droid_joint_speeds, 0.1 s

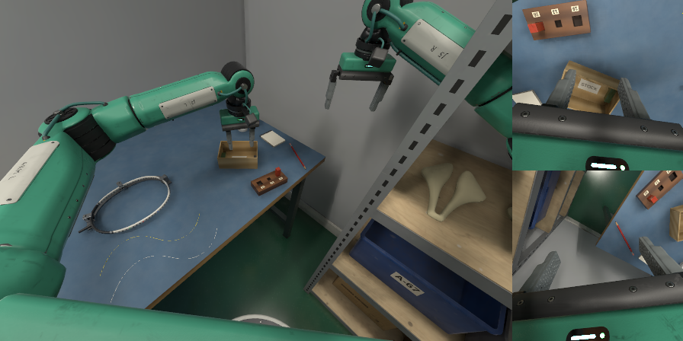R joints 95 32 -72 80 -89 111 -131, 662 -196 327, 0 0 -100, 0 100 0, 110. L joints 86 27 -80 86 -94 98 -102, 646 111 179, -1 1 -100, -33 94 1, 59. Torso joints 605. Camera 136 8 596, 68 7 -73, 10 -99 0

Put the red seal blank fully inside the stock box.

[0.00, 0.00, 0.00, 0.00, 0.00, 0.00, 0.00, 0.00, -0.09, -0.46, -0.05, -0.27, -0.13, -0.17, 0.64, 0.55, 0.000]
